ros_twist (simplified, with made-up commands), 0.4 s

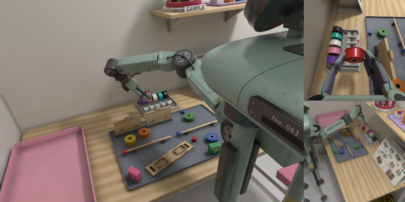R 804 169 136, 5 -61 -79, -100 -9 1, 54. Base. Camera -148 392 668, 83 -23 -51, -30 -95 -7

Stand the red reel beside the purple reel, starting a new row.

twist: {linear: {x: 0.031, y: 0.006, z: -0.048}, angular: {x: -0.23, y: -0.02, z: -0.03}}
gripper: {position: 0.044}
cmd_vel: {linear: {x: 0.000, y: 0.000}, angular: {z: 0.000}}
